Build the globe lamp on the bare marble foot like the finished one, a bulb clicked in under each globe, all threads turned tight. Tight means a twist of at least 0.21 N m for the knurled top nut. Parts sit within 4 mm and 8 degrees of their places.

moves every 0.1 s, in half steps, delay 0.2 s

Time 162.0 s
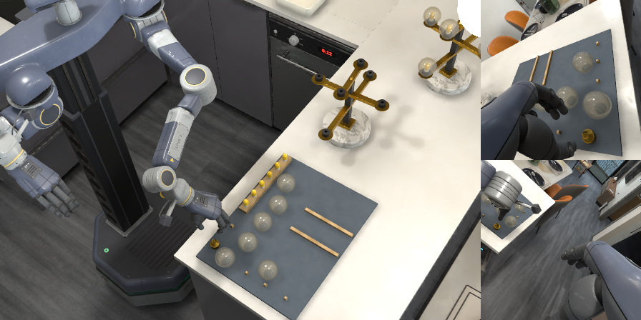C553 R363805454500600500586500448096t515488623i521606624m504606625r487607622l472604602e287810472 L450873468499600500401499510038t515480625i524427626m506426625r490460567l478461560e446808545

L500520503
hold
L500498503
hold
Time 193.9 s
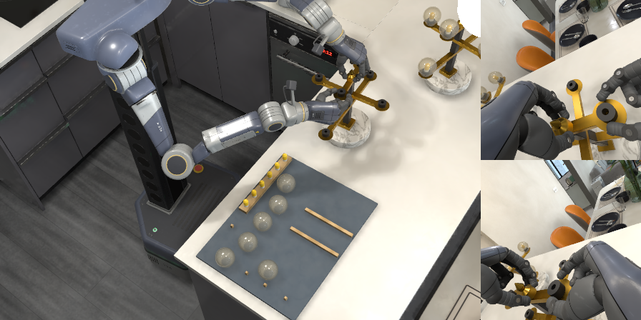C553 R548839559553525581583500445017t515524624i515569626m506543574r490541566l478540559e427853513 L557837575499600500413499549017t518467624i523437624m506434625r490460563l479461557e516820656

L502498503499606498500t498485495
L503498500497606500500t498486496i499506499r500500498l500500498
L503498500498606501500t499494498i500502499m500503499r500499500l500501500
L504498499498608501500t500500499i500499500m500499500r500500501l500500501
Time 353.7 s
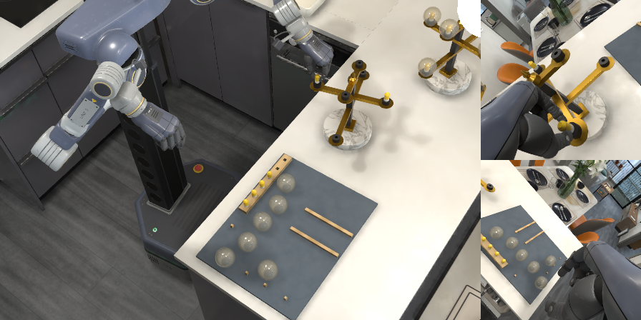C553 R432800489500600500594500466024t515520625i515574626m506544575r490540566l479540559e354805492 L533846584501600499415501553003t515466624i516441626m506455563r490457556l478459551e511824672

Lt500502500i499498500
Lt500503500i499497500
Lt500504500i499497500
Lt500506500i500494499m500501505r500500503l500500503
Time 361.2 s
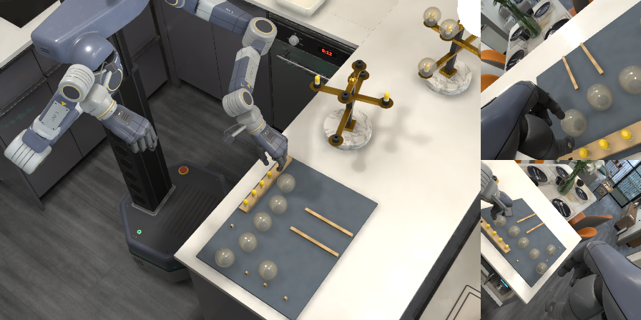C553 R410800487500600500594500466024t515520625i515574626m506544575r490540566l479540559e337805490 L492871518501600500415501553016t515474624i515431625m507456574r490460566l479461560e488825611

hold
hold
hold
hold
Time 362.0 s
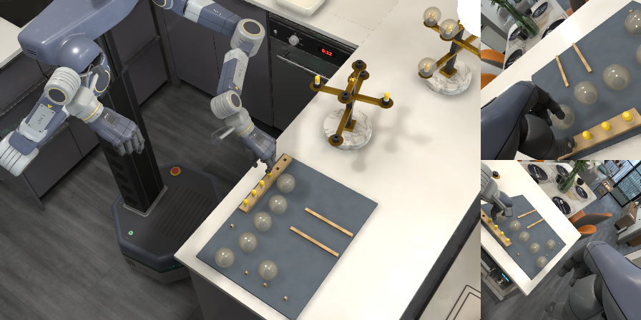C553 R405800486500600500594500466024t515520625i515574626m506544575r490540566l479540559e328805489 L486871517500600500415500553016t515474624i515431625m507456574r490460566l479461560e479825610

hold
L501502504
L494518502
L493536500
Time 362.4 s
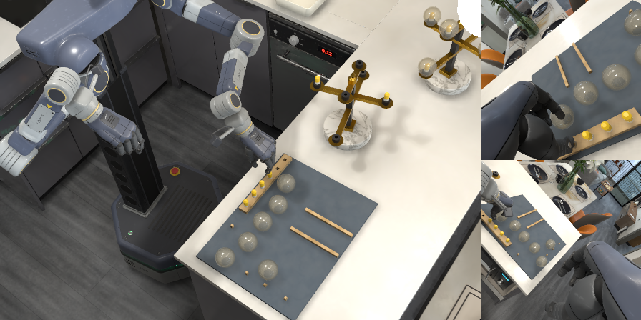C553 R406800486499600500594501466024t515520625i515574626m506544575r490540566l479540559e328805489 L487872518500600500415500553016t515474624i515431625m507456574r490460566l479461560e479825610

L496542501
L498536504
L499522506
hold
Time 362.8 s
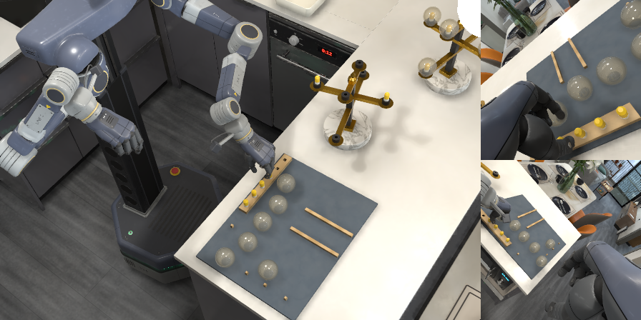C553 R405800486500600500594500466024t515520625i515574626m506544575r490540566l479540559e328805489 L486879517500600500415500553016t515474624i515431625m507456574r490460566l479461560e477828610

R498498504
hold
hold
hold
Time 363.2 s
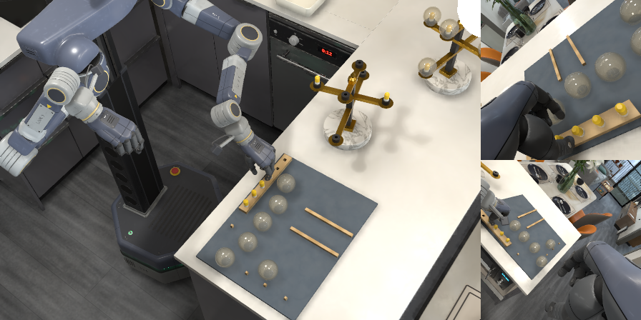C553 R405800486500600500594500466024t515520625i515574626m506544575r490540566l479540559e328805489 L486881518500600500415500553016t515474624i515431625m507456574r490460566l479461560e477830610

L498498501
hold
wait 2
L500516503
L501532502
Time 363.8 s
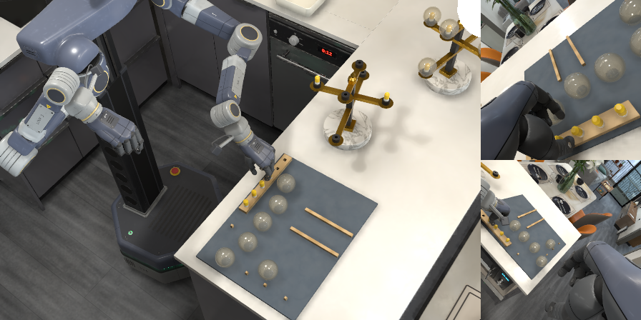C553 R405800486500600500594500466024t515520625i515574626m506544575r490540566l479540559e328805489 L486881517500600500415500553016t515474624i515431625m507456574r490460566l479461560e477830610

L502540503e494512499
L501538504e496510501
L500530503
L498520501
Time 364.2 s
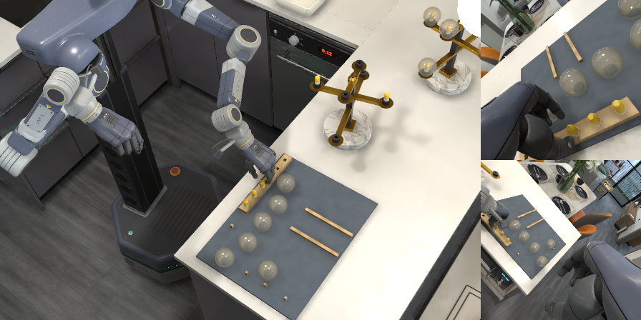C553 R405800486500600500594500466024t515520625i515574626m506544575r490540566l479540559e328805489 L486888517500600500415500553016t515474624i515431625m507456574r490460566l479461560e476832610

L498510504
L498502504
hold
Lt500496500i499504500
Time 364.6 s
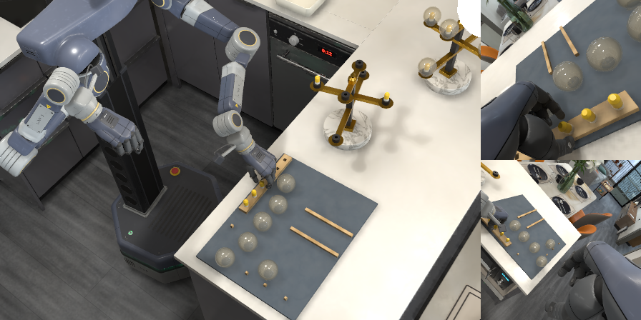C553 R405800486500600500594500466024t515520625i515574626m506544575r490540566l479540559e328805489 L486892517500600500415500553016t515474624i515431625m507456574r490460566l479461560e475834610

Li500505500
Lt500495500i500505500
Lt500496500i500505500
Lt500496500i500505500
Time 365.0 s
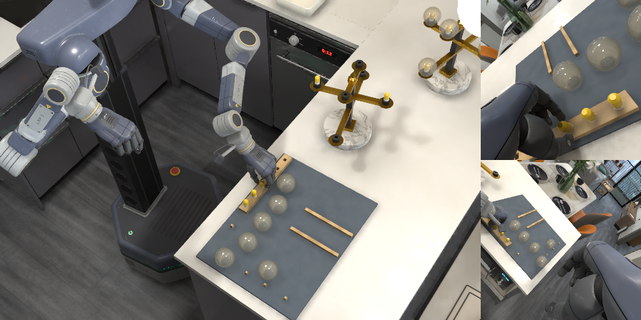C553 R405800486500600500594500466024t515520625i515574626m506544575r490540566l479540559e328805489 L487892517500600500415500553010t515471624i515435625m507456574r490460566l479461560e475834610

Lt500496500i501506500
Lt500498500
L500500503t501495498i501506498
Lt501489496i501510496m500500497r500500497l500500498
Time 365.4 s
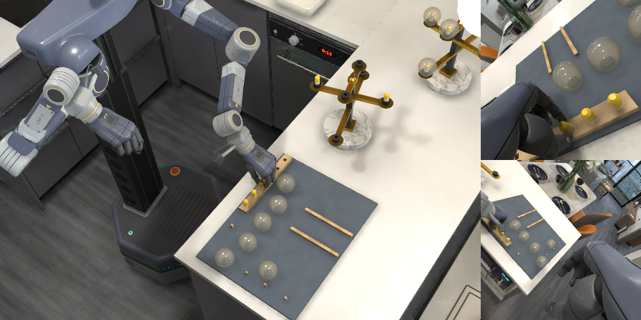C553 R405800486500600500594500466024t515520625i515574626m506544575r490540566l479540559e328805489 L486892517500600500415500553005t515468625i516440626m507456574r490460566l479461560e475834610

Lt502485495i502513495
Lm500500497r500500497l501500497
Li502513495m500500497r500500497
Lm500500497l501500498
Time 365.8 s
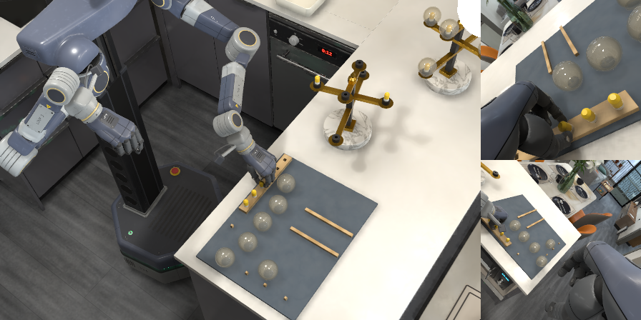C553 R405800486500600500594500466024t515520625i515574626m506544575r490540566l479540559e328805489 L487892517500600500415500553003t515467624i516441625m507456571r490460563l479461558e475834610

Lm500500497r500500497l500500498
hold
Lm500500497r500499497l500500498
hold
L500492503m500500497r500499498l500499498
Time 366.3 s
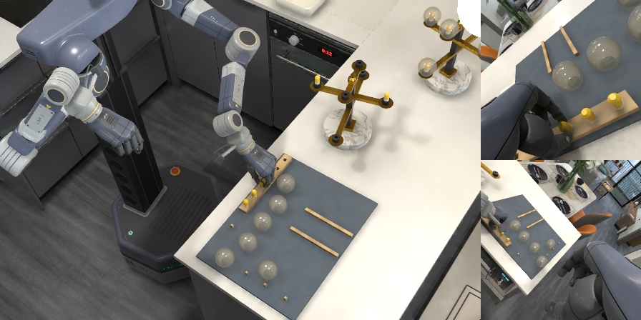C553 R405800486500600500594500466024t515520625i515574626m506544575r490540566l479540559e328805489 L487892517500600500415500553003t515467624i516441625m507456567r490460559l479461554e475834610

L498464504
L501434504m500499498r499499499
L512418516l500499499e523466513
L527414532e530462525
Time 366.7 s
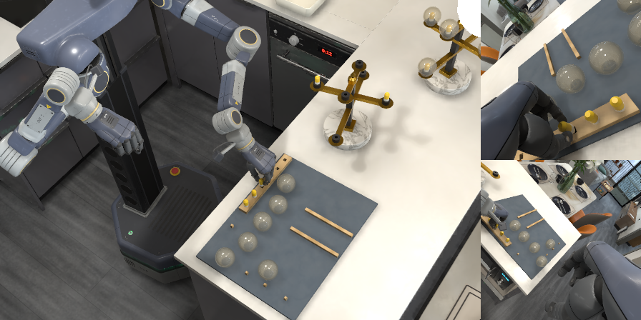C553 R405800486500600500594500466024t515520625i515574626m506544575r490540566l479540559e328805489 L486887517500600500415500553003t515467624i516441625m507456564r490459557l479460552e475833610

L546422550r500499499l500499499e533470546
L560434565e532478558
L565440571e530480562
L566438570e527478565
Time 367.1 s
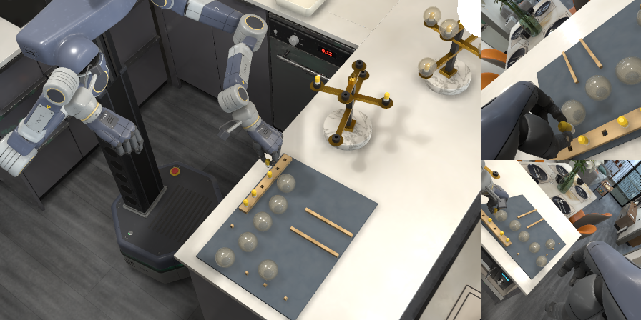C553 R405800486500600500594500466024t515520625i515574626m506544575r490540566l479540559e328805489 L494870525500600500415500553004t515467624i516441625m507455563r490458556l478459551e481826616

L565440571e522478561
L564438570e518476559
L564438570e514478557
L566440570e511476554
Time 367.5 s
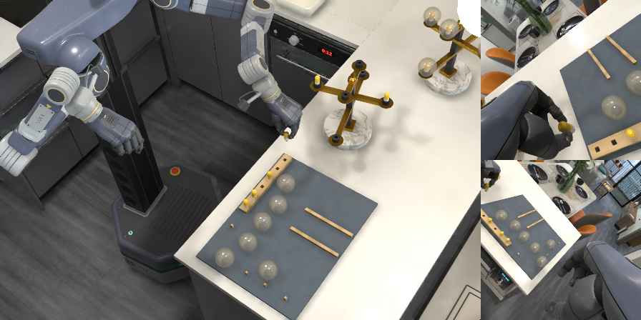C553 R405800486500600500594500466024t515520625i515574626m506544575r490540566l479540559e328805489 L511855541500600500415500553004t515467624i516441625m507455563r490458556l478458551e489820634

L566440570e509474551
L565440571e507472548
L565438571e505472542
L565438571e502474539
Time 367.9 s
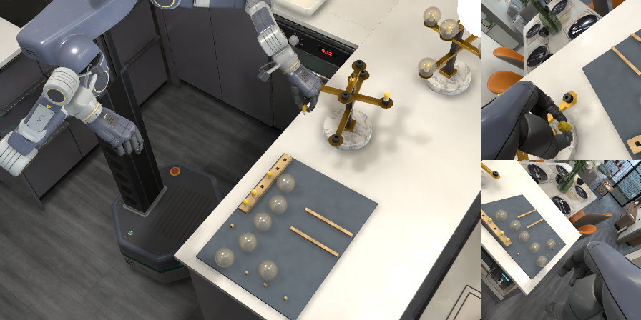C553 R405800486500600500594500466024t515520625i515574626m506544575r490540566l479540559e328805489 L524844554500600500415500553004t515467624i516441625m507455563r490458556l478458551e491816643

L564440570e501470534
L566440570
L568446572
L567456574
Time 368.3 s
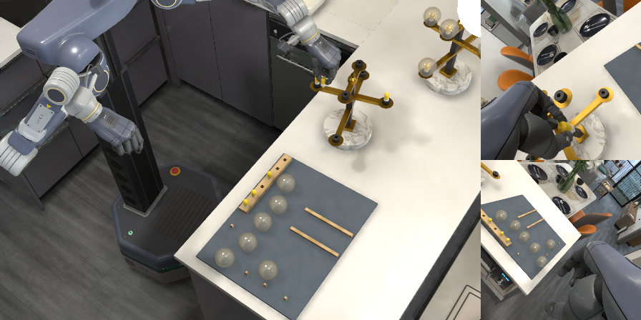C553 R405800486500600500594500466024t515520625i515574626m506544575r490540566l479540559e328805489 L540829571500600500415500553004t515467624i516441625m507455563r490458556l478458551e491808653

L571470576
L573484578e499480518
L575496581
L574508579
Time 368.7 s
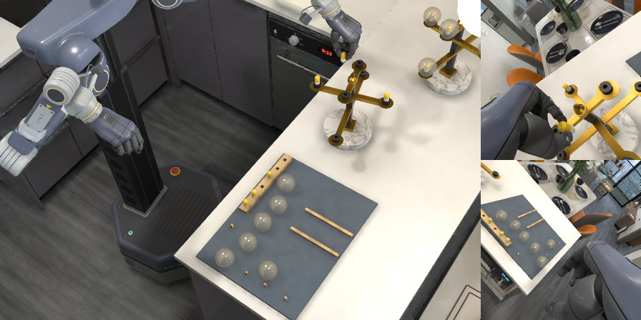C553 R405800486500600500594500466024t515520625i515574626m506544575r490540566l479540559e328805489 L554822585500600500415500553004t515467624i516441625m507455563r490458556l478458551e491805656

L561540566
L547574552
L535592539
L525594529e495540506
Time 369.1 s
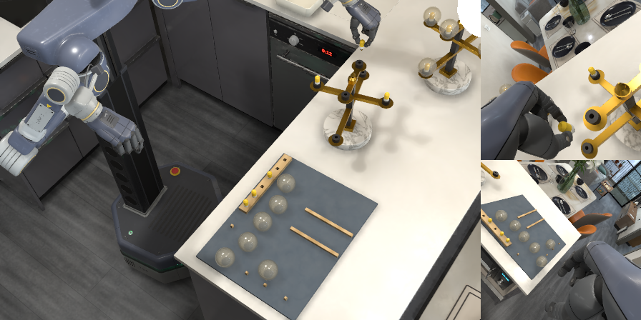C553 R405800486500600500594500466024t515520625i515574626m506544575r490540566l479540559e328805489 L569828600500600500415500553004t515467624i516441625m507455563r490458556l478458551e491804659

L516580521
L511560517
L505532509
hold
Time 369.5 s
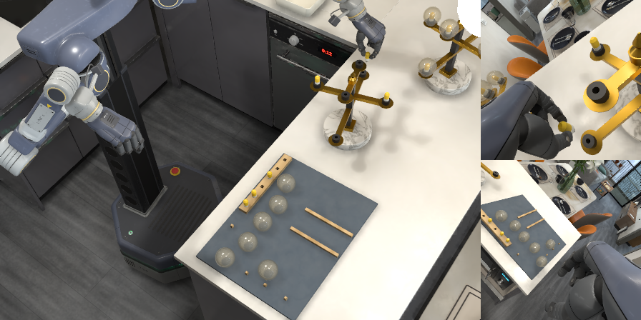C553 R405800486500600500594500466024t515520625i515574626m506544575r490540566l479540559e328805489 L575847605500600500415500553004t515467624i516441625m507455563r490458556l478458551e489813661

hold
Lt503485496i502512496r500499500
hold
hold
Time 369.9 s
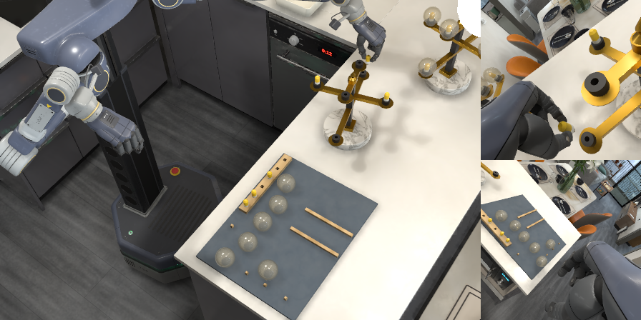C553 R405800486500600500594500466024t515520625i515574626m506544575r490540566l479540559e328805489 L575850606500600500415500553004t515467624i516441625m507455563r490458556l478458551e489815661

L488516504497500500500
L481534505
L482540506
L490532503
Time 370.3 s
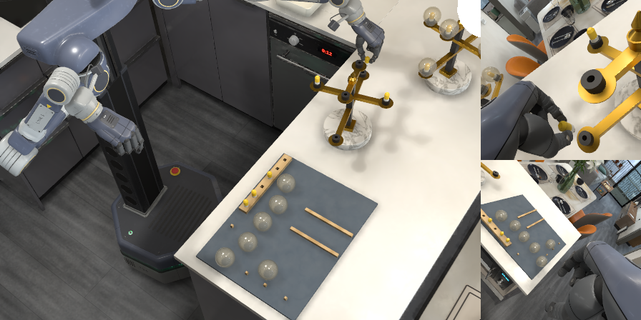C553 R405800486500600500594500466024t515520625i515574626m506544575r490540566l479540559e328805489 L574852606500600499415501553003t515466624i516441625m507455563r490457556l478458551e488817662

L495522504
L497512500
L497510500
L498508501
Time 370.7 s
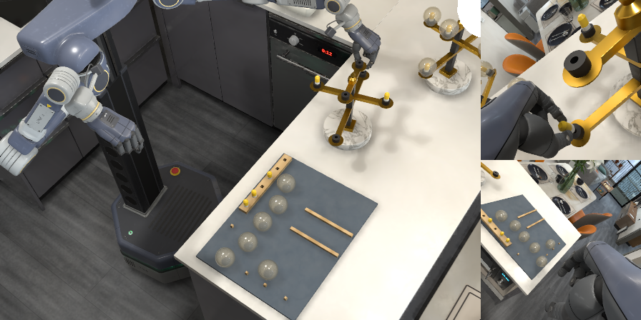C553 R405800486500600500594500466024t515520625i515574626m506544575r490540566l479540559e328805489 L572858607500600499415501553003t515466624i516441625m507455563r490457556l478458551e487822664

L497504502
hold
hold
hold
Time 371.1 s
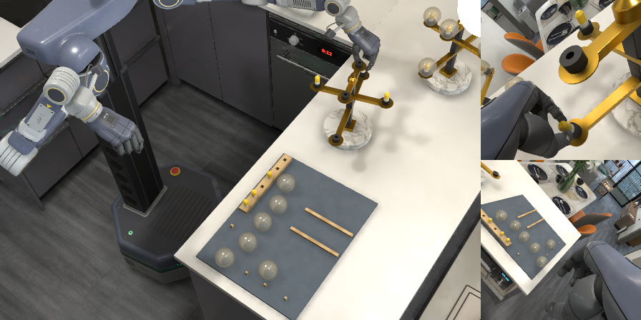C553 R405800486500600500594500466024t515520625i515574626m506544575r490540566l479540559e328805489 L572860607500600499415501553003t515466624i516441625m507455563r490457556l478458551e486823664

hold
hold
L497500500
hold
hold
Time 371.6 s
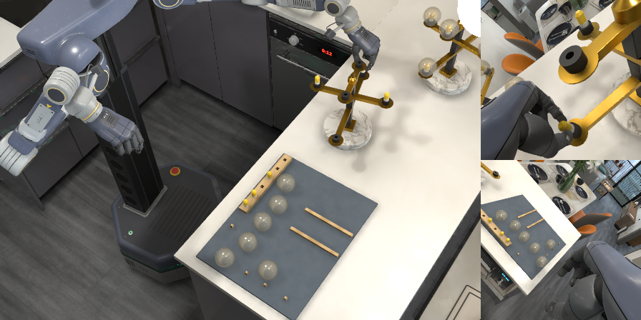C553 R405800486500600500594500466024t515520625i515574626m506544575r490540566l479540559e328805489 L572860607500600499415501553003t515466624i516441625m507455563r490457556l478458551e486823664

L498498501
hold
L498500501497500500500
L498504501
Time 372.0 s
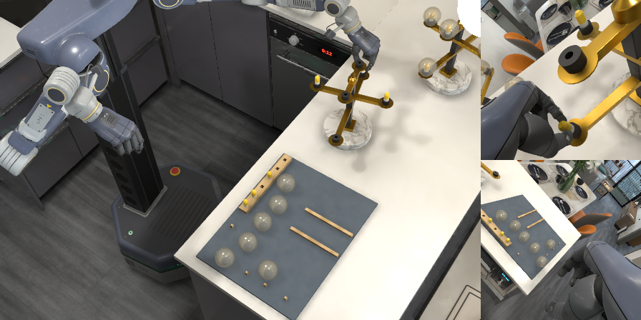C553 R405800486500600500594500466024t515520625i515574626m506544575r490540566l479540559e328805489 L572860607500600499415501553003t515466624i516441625m507455563r490457556l478458551e486823664

L500506503t501493498i501507498
Lt501500500i500500501
Lt500501500i500499500
Lt500502500i500498500
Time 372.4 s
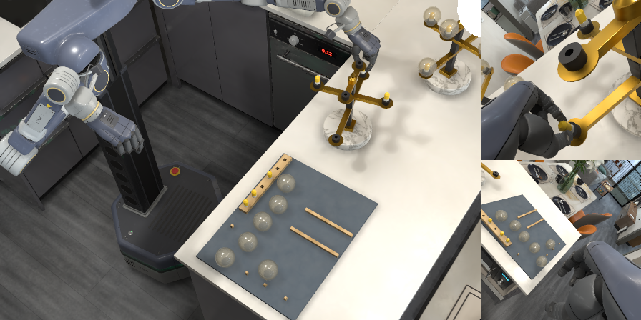C553 R405800486500600500594500466024t515520625i515574626m506544575r490540566l479540559e328805489 L573861607500600498415501553004t515466624i516440626m507455563r490457556l478458551e486824664

Lt500503500i500497499
Lt500507500i499493500m500500502r500501502l500501501
Lm500501506r500500504l500500503
Lm500501504r500501503l500501503
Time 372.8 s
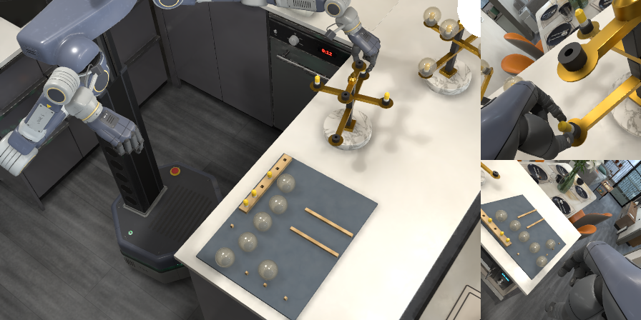C553 R405800486500600500594500466024t515520625i515574626m506544575r490540566l479540559e328805489 L573861607500600498415501553009t515470625i516437625m507455563r490457556l478458551e486824664

Lt500501500m500502505r500502506l501502506
Lm499501504r500502505
Lm499501504r500501505l500500503
Lr500500502l500500502
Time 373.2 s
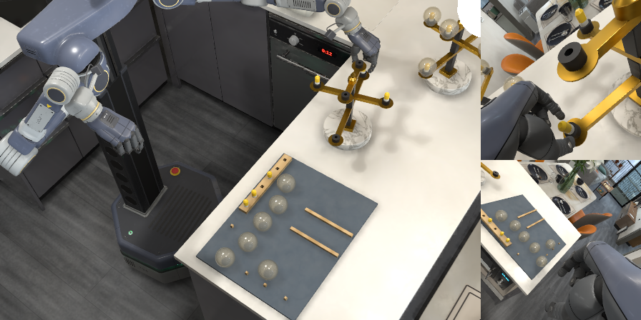C553 R405800486500600500594500466024t515520625i515574626m506544575r490540566l479540559e328805489 L573861607500600498415501553016t515475625i515432626m507457569r490459562l478461557e486824664

Lm500500502r500500502
Lr500500501
L496488501m500499502
L496472501
L494464505
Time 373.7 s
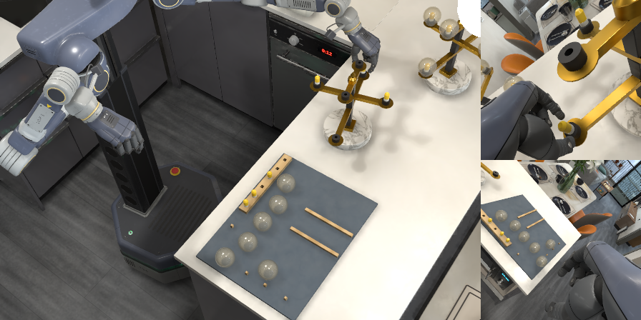C553 R405800486500600500594500466024t515520625i515574626m506544575r490540566l479540559e328805489 L572861607500600498415501553015t515475625i515431626m506457573r490460566l478461559e486823664

L486470511
L478482514
L477496515e488504527
L481502512
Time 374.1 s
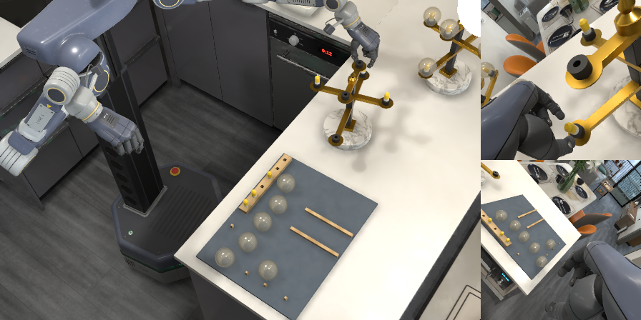C553 R405800486500600500594500466024t515520625i515574626m506544575r490540566l479540559e328805489 L571855607500600498415502553016t515475625i515431626m506457574r490460566l478461559e486822665

L489502506
hold
hold
hold
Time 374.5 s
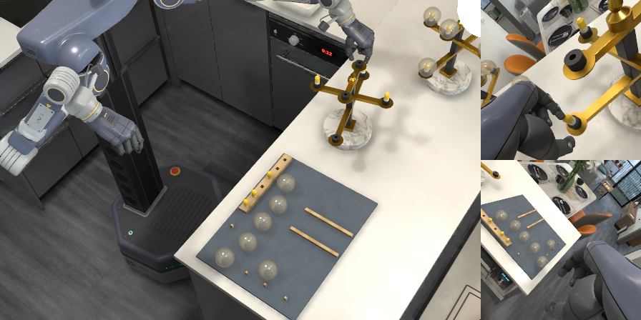C553 R405800486500600500594500466024t515520625i515574626m506544575r490540566l479540559e328805489 L568855610500600497415502553016t515475625i515431626m506457574r490460566l478461559e484823670

L498500501
L498506501
L498512501
L497516502
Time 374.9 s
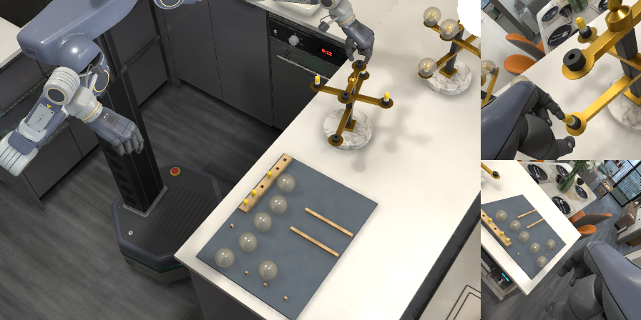C553 R405800486500600500594500466024t515520625i515574626m506544575r490540566l479540559e328805489 L568855609500600498415502553016t515475625i515431626m506457574r490460566l478461559e484823670

L498522504
L498526504501500502500
L498532504i500499500
L498538507
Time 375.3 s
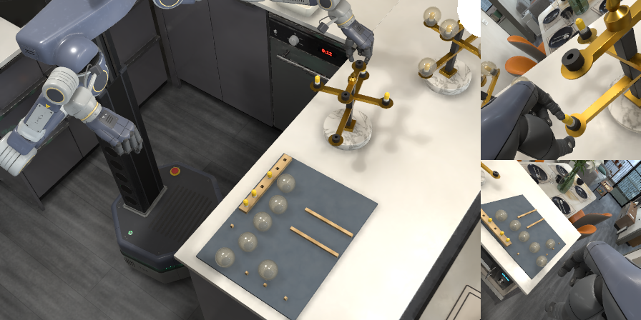C553 R405800486500600500594500466024t515520625i515574626m506544575r490540566l479540559e328805489 L568856609502600497415504553015t515475625i515432625m506457574r490460566l478461559e484824670

L496540505
L496544505
L496544505i500497501
hold
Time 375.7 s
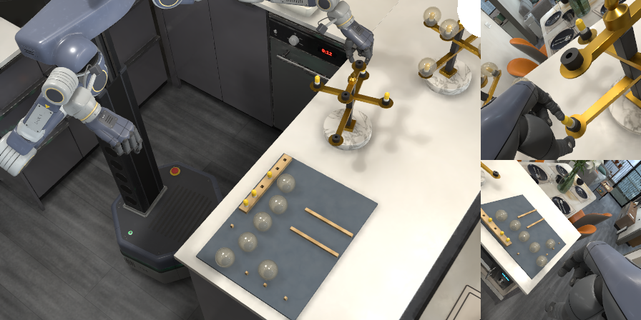C553 R404800486500600500594500466024t515520625i515574626m506544575r490540566l479540559e328805489 L568856609504600496415506553015t515475625i515433624m506457574r490460566l478461559e484825670

hold
L498544507
Li501496502
L495528506
L495498506i500495503
L494462502
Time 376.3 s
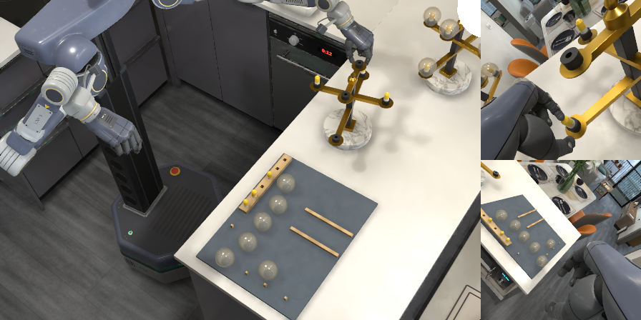C553 R404800486500600500594500466024t515520625i515574626m506544575r490540566l479540559e328805489 L568857609505600495415507553015t515475625i515433624m506457574r490460566l478461559e483826670

L490420493
L472398484501502502500i500503499e516444501
L455400474500504500500
L439422464500504500500
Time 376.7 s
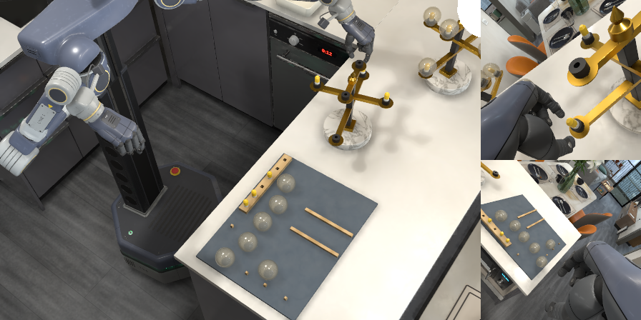C553 R406800486499600500594501466024t515520625i515574626m506544575r490540566l479540559e328805489 L567849608501600497415502553017t515475625i515428627m506457574r490460566l478461559e485821669

L428450449501504502500
L422480441501504502500
L418498439501506502500e501506494
L414508440e499510496
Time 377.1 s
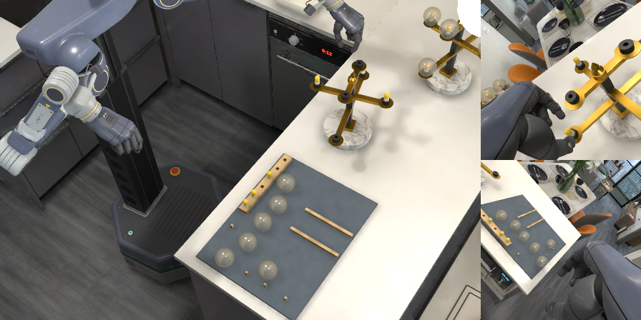C553 R405800486500600500594500466024t515520625i515574626m506544575r490540566l479540559e328805489 L555832600501600498417502555016t515475625i516431626m506457574r490460566l478461559e487814670

L411510440500504500500e503508485
L412516439500506500500e504512479
L416528441500506500500e503520478
L422542444501506502500e502524476
